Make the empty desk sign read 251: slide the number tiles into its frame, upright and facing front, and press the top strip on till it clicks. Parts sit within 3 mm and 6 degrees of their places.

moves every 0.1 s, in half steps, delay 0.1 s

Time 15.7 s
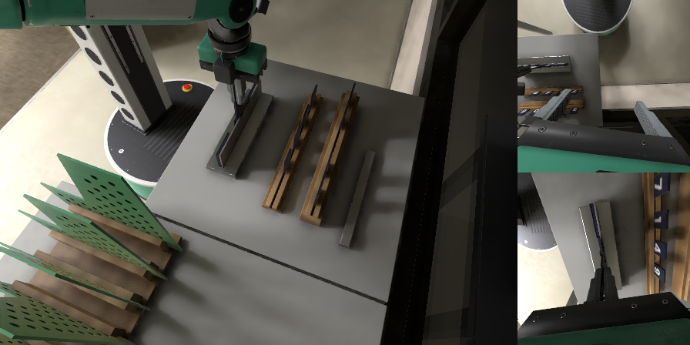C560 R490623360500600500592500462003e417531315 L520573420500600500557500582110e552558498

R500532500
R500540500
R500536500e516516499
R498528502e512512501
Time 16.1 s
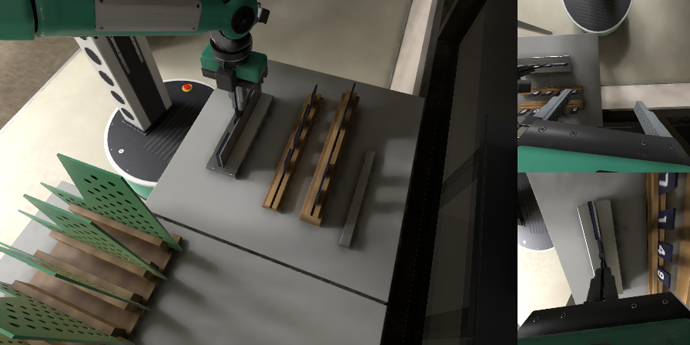C560 R490629360500600501592500462003e419534314 L520573420500600500557500582110e552558498

R498518502500500500521e508510500
R498510502e506508499
hold
hold
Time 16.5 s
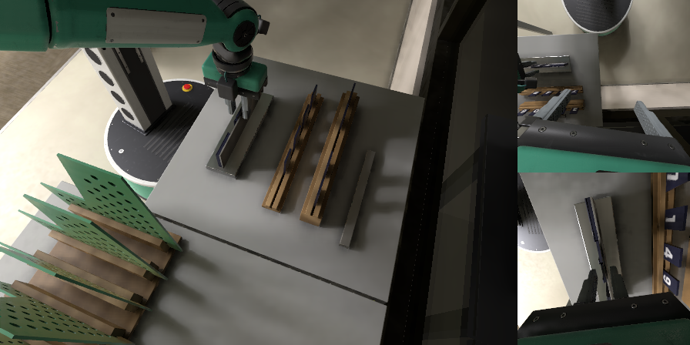C560 R490634360500600501592501462024e420536314 L520573420500600500557500582110e552558498

R500494502
R502478500
R508462502
R542466503
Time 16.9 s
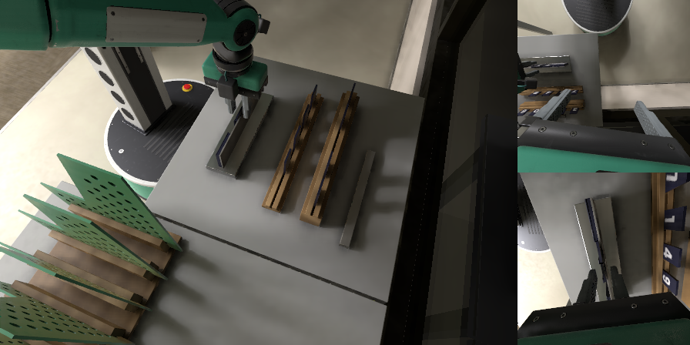C560 R490632360500600501592501462024e420535315 L520573420500600500557500582110e552558498

R579480505
R603494508e578514537
R609500509e583520542
R603506508498498498500e579528542
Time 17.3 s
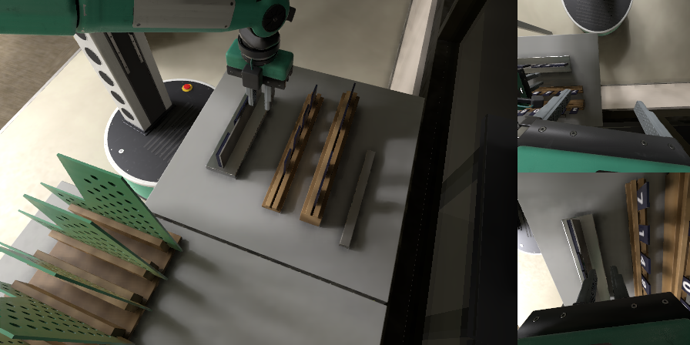C560 R504628361499600501592501462024e429536319 L520574420500600500557500582110e552559498

R591514507e573532540
R567518504
R542514503
R518508500
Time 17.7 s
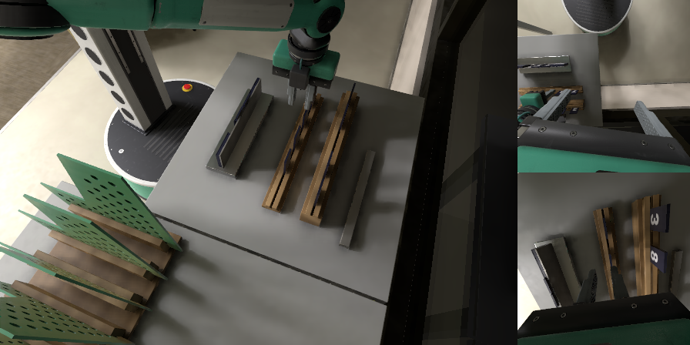C560 R523630362499600500593501462024e443541327 L520573420500600500557500582110e552558498

hold
hold
R498498500500500500500
hold
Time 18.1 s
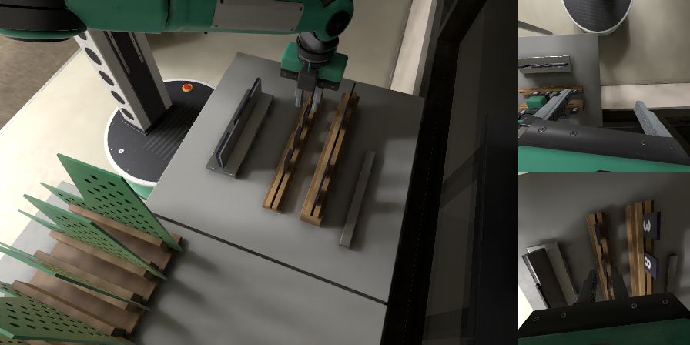C560 R526631362500600500593500462024e445542328 L520573420500600500557500582110e552558498

hold
R498512502
R498524502
R498526502
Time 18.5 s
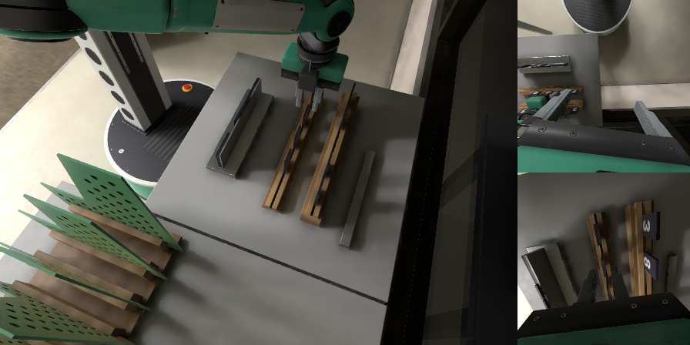C560 R526633362500600500593500462024e446544328 L520573420500600500557500582110e552558498

R500518500
R498508500498500498500
hold
hold
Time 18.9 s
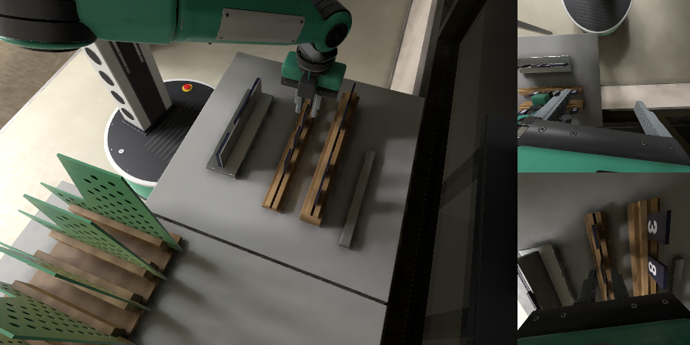C560 R526637362500600500593500462024e447545328 L520574420499600500557500582110e552558498

R498498500500500500476
hold
hold
R498498502
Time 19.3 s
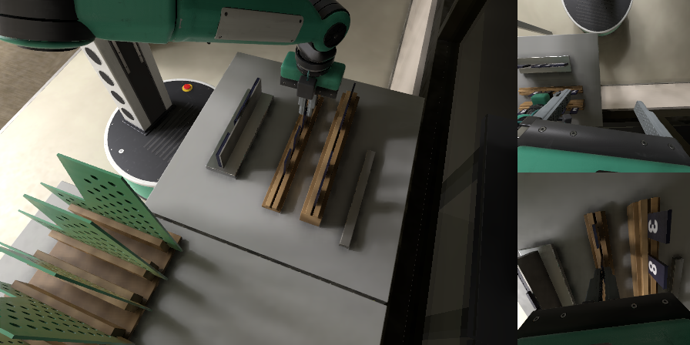C560 R526637362500600500593499462003e446545328 L520573420499600500557500582110e552558498

R498494502
R498480502
R498462500
R496438499
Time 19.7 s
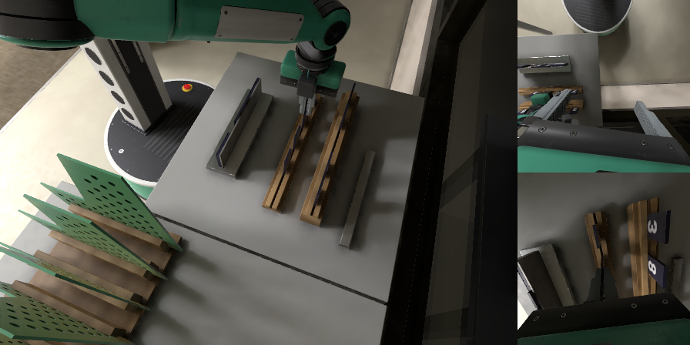C560 R526635362500600500593499462003e446544328 L520574420499600500557500582110e552558498

R490420498
R465424492
R438442485e446460476
R415468478500502500500
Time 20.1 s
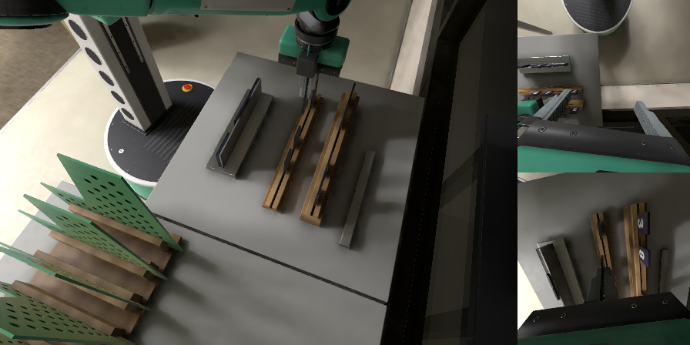C560 R523621362501600499593499462003e441537327 L520573420499600500557501582110e552558498

R405492475
R402506473502502502500
R402508473
R407506476e426496466
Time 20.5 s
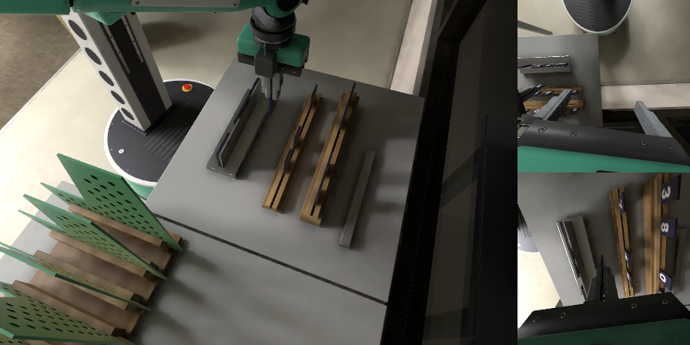C560 R505618357501600500592499461003e425532319 L520573420499600500557501582110e552559498

R416504480e434496474
R440502485e452498484
R461502490e470504489
R480500496
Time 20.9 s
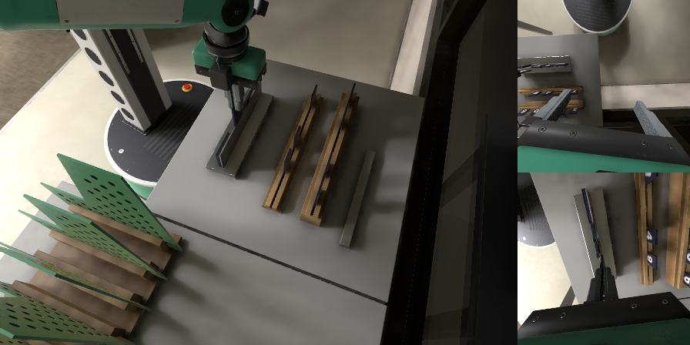C560 R488619352501600500592500461003e410531313 L520573420500600500557500582110e552558498

hold
hold
hold
R500500502
R500504502
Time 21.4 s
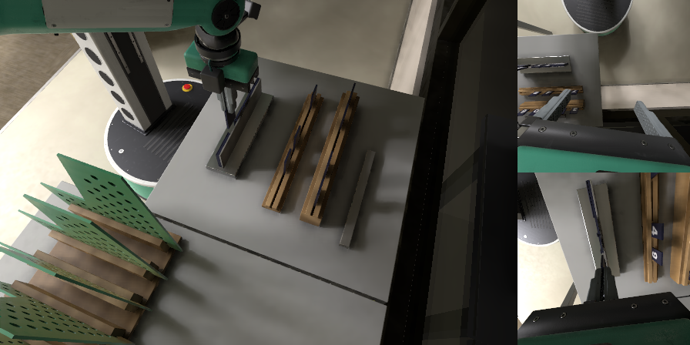C560 R486620351500600500592500461003e408531312 L520573420500600500557500582110e552559498

R500508502
R500508502
R500506500
R500506500
